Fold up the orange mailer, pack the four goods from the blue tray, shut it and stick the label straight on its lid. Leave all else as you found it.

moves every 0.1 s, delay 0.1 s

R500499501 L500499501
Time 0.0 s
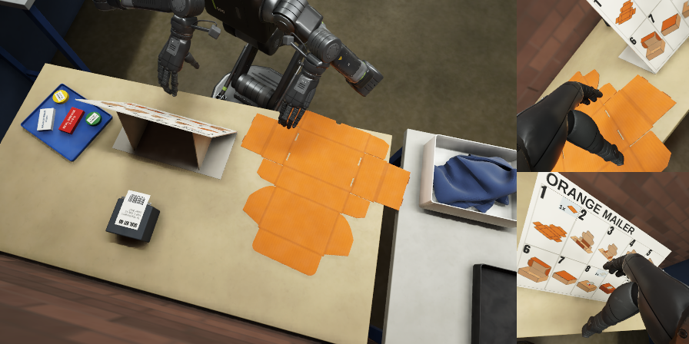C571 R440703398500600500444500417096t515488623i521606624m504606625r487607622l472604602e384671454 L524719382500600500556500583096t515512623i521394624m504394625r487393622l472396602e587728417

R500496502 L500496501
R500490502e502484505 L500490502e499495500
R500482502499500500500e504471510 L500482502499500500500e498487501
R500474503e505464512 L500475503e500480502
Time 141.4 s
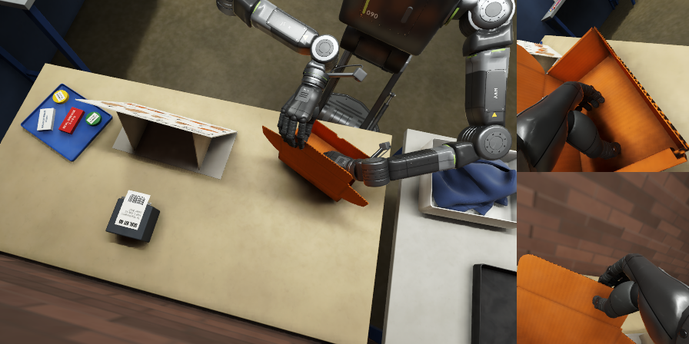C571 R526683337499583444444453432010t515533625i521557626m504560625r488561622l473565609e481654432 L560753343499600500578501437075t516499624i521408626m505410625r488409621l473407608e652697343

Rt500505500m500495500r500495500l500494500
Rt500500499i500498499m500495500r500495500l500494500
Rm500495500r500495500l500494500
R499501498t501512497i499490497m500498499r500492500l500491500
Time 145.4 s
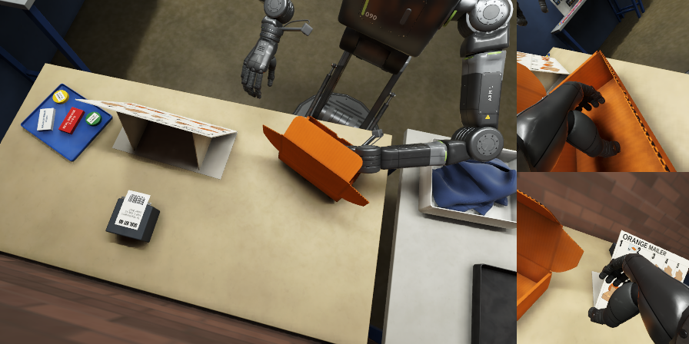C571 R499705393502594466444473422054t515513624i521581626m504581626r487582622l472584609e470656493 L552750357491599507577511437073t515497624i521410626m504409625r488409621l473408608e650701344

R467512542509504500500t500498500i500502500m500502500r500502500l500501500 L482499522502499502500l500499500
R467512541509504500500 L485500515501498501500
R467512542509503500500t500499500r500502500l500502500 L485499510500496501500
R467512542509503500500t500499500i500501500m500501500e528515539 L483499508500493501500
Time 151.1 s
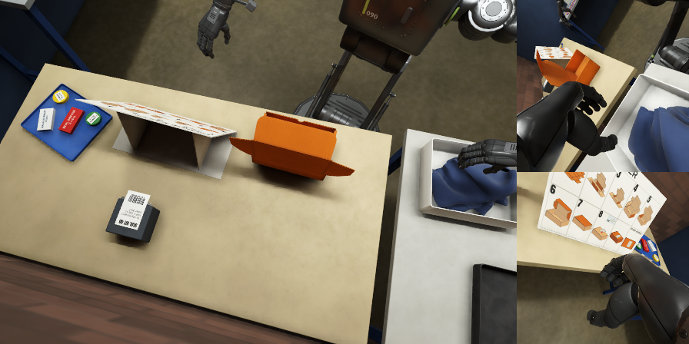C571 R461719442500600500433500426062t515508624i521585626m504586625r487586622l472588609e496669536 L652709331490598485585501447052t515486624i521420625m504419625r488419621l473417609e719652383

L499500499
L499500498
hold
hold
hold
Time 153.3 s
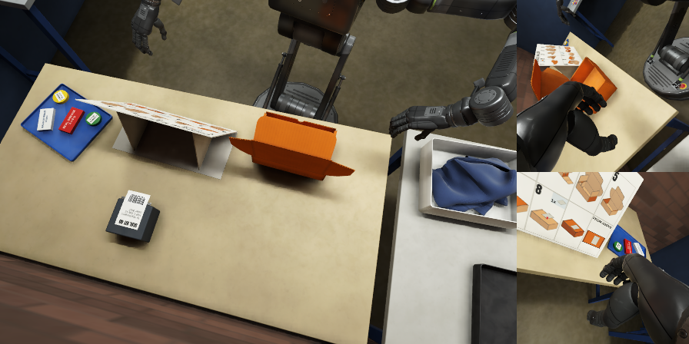C571 R399719446500600500442500418062t515508624i521585626m504586625r487586622l472588609e417669544 L602709359493599485591500458052t515486624i521420625m504419625r488419621l473417609e658652420

B514430519
B515429518
B515430518
B515430519
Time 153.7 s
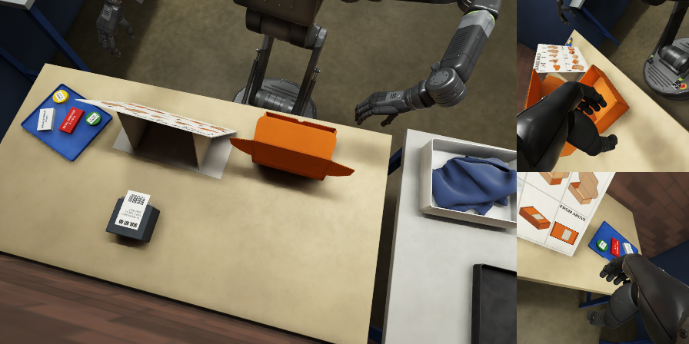C571 R374719445500600500446500416062t515508624i521585626m504586625r487586622l472588609e392669544 L580709369493599484593500462052t515486624i521420625m504419625r488419621l473417609e638652431

B514431519
B514432518
B514436517
B513439516
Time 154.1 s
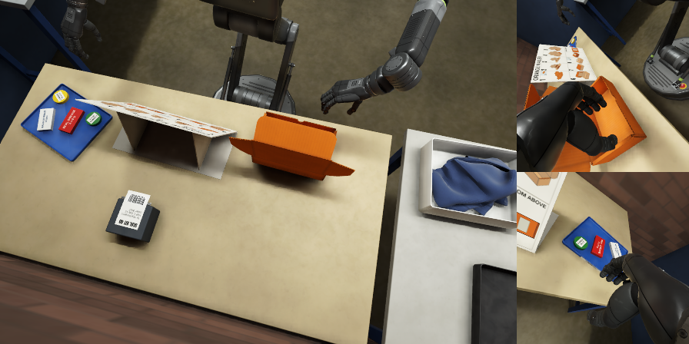C571 R346719443500600500451500413062t515508624i521585626m504586625r487586622l472588609e358669543 L556709378494599484595500467052t515486624i521420625m504419625r488419621l473417609e610652443

B512440516
B511444515
B511448514
B510453512
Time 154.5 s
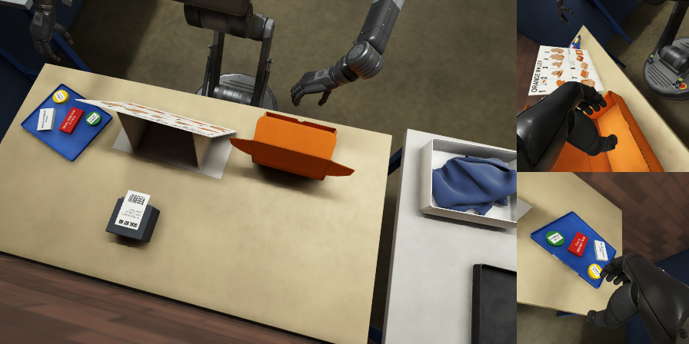C571 R321719440500600500455500411062t515508624i521585626m504586625r487586622l472588609e329669540 L535709385495599484596500472052t515486624i521420625m504419625r488419621l473417609e585652453

B508457511
B507463510
B506468508
B506473507
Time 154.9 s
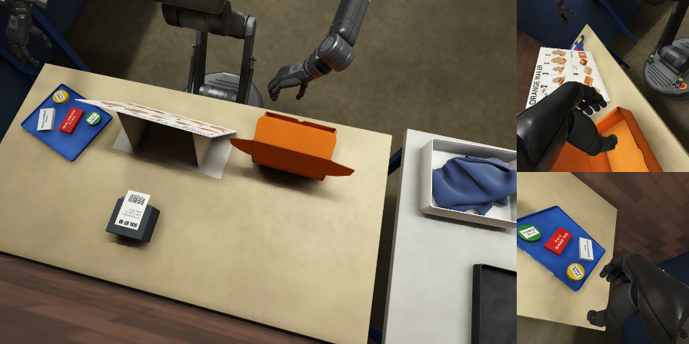C571 R302719437500600500459500409062t515508624i521585626m504586625r487586622l472588609e304669537 L517709390496599483597500476052t515486624i521420625m504419625r488419621l473417609e564652460

B504479506
B503485504
B502491502
hold
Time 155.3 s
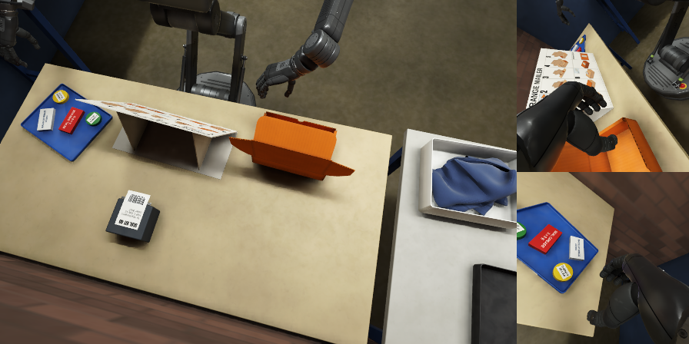C571 R295719435500600500460500408062t515508624i521585626m504586625r487586622l472588609e297669536 L510709391496599483597500477052t515486624i521420625m504419625r488419621l473417609e558652462

hold
hold
hold
hold
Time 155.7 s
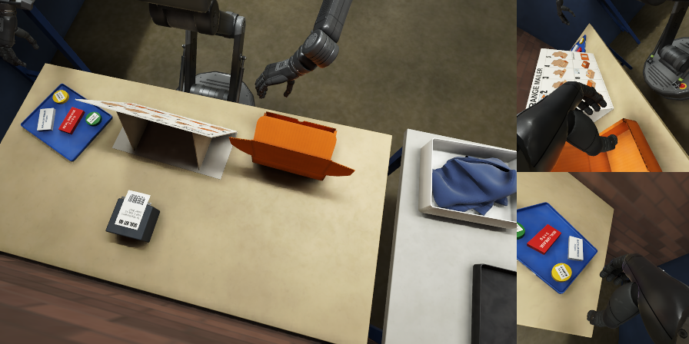C571 R295719435500600500460500408062t515508624i521585626m504586625r487586622l472588609e296669536 L511709391496599483597500477052t515486624i521420625m504419625r488419621l473417609e557652462

R500501497500498500500r500499500
R505502488500488500500
R512503479500478500500t500502500m500499500l500499500
R515504473500473500500t500501500
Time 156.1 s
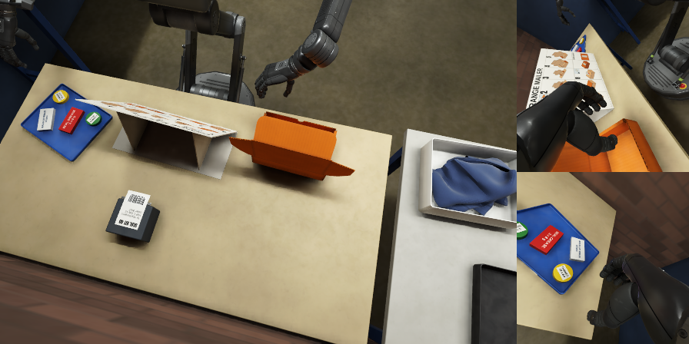C571 R295719433500600500467500406062t515508624i521585626m504586625r487586622l472588609e296668534 L510709391496599483597500477052t515486624i521420625m504419625r488419621l473417609e557652462

R515504472500472500500
R515504473500472500500i500499500
R515504473500472500500i499500500r500499500l500499500
R515504473500472500500t500505500i500498500m500499500
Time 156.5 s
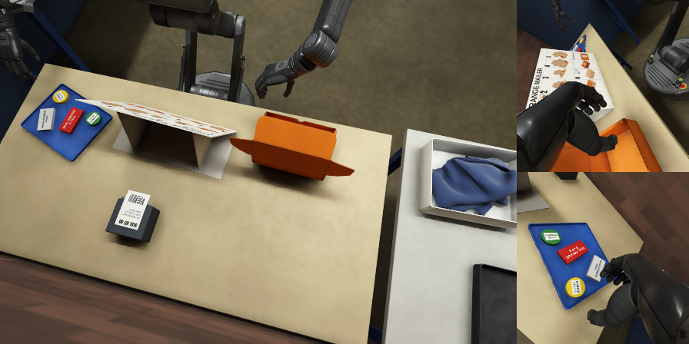C571 R302721422500600500507500400061t515509624i521585626m504585626r487585622l473587609e290665522 L510709391496599483597500477052t515486624i521420625m504419625r488419621l473417609e557652462

R515504473500471500500t500501500r500499500
R515505473500471500500t500504500i500498500m500498500
R515505473499472500500t501500500i500499500m500499500r500499500
R515505473500472500500t500499500e496493455
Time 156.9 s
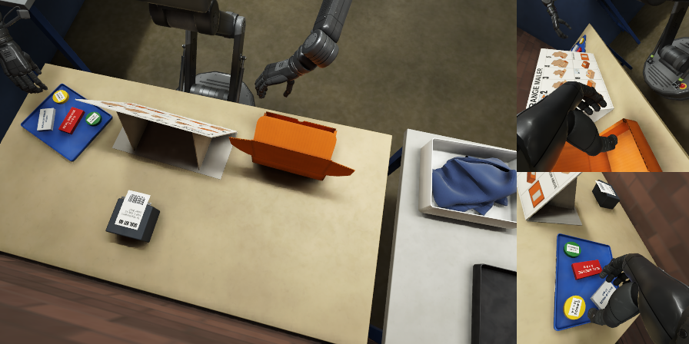C571 R309723411500600501547501412057t515511624i521583626m504584626r487584622l473586609e286661506 L510709391496599483597500477052t515486624i521420625m504419625r488419621l473417609e557652462

R515504473500472500500t500499500m500499500r500499500l500499500e499492452
R514504474500472500500e502493454
R513506476500472500500t500501500r500499500
R512508478499473500500i500499500
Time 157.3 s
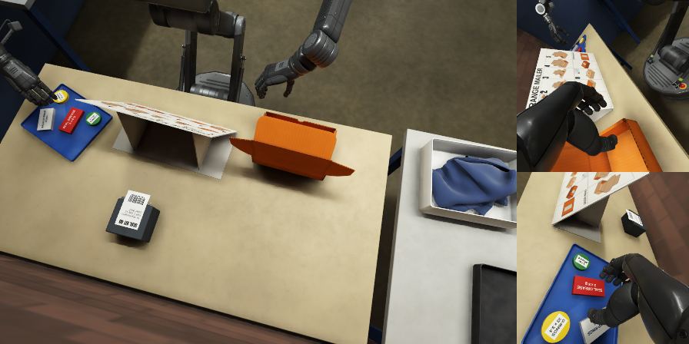C571 R315725400500600501579501438056t515511624i521583626m504583626r487584622l473585609e286659486 L510709391496599483597500477052t515486624i521420625m504419625r488419621l473417609e557652462

R511513481499475500500
R508527487500485500500
R505538491
R502528496
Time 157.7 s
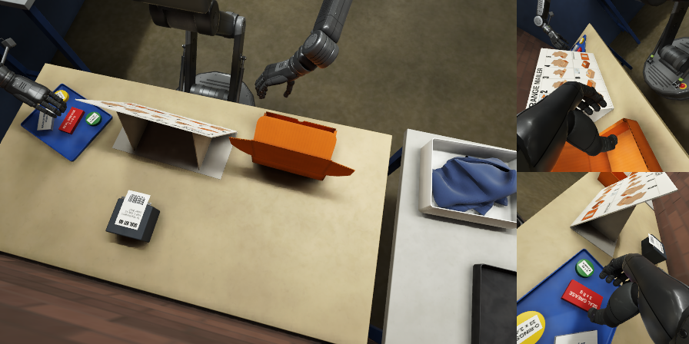C571 R320732392500600500595500468055t515512624i521582626m504582626r487583622l473585609e289662469 L510709391496599483597500477052t515486624i521420625m504419625r488419621l473417609e557652462

hold
hold
hold
hold
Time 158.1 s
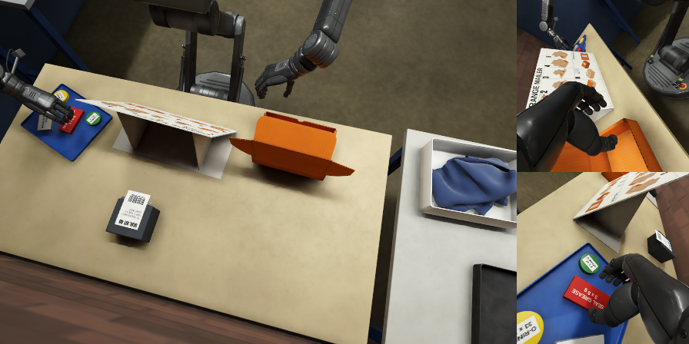C571 R321739391500600500595500468055t515512624i521582626m504582626r487583622l473585609e290665466 L510709391496599483597500477052t515486624i521420625m504419625r488419621l473417609e557652462

R499500500
hold
R499500501
hold
hold
